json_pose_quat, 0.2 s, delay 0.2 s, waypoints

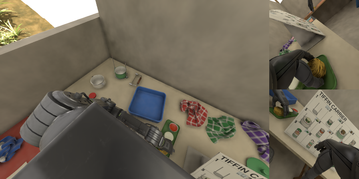R 59 -401 916, 0 0 -100, 100 0 0, 81, tips 13 -10 103, 18 89 104, 3 90 105, -11 90 102, -24 88 86. L 224 -93 822, 1 0 -100, -23 97 0, 57, tips 13 -7 104, 19 -80 106, 5 -73 105, -8 -35 48, -18 -35 44. Base. Head 35 55. Camera 110 39 1475, 47 33 -82, 57 -82 0
{"right": {"position": [0.059, -0.401, 0.916], "rotation": [0.001, -0.707, -0.707, 0.000], "gripper": 0.081, "thumb": [0.013, -0.010, 0.103], "index": [0.018, 0.089, 0.104], "middle": [0.003, 0.090, 0.105], "ring": [-0.011, 0.090, 0.102], "little": [-0.024, 0.088, 0.086]}, "left": {"position": [0.224, -0.093, 0.822], "rotation": [0.003, -0.118, 0.993, -0.001], "gripper": 0.057, "thumb": [0.013, -0.007, 0.104], "index": [0.019, -0.080, 0.106], "middle": [0.005, -0.073, 0.105], "ring": [-0.008, -0.035, 0.048], "little": [-0.018, -0.035, 0.044]}, "base": [0.000, 0.000, 0.000], "head": [0.610, 0.960]}

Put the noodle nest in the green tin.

{"right": {"position": [0.059, -0.400, 0.917], "rotation": [0.000, -0.707, -0.707, 0.000]}, "left": {"position": [0.224, -0.094, 0.837], "rotation": [-0.003, -0.118, 0.993, 0.000], "gripper": 0.042, "thumb": [0.013, -0.014, 0.104], "middle": [0.005, -0.068, 0.104], "ring": [-0.008, -0.035, 0.049], "little": [-0.018, -0.034, 0.044]}, "base": [0.000, -0.001, 0.000]}
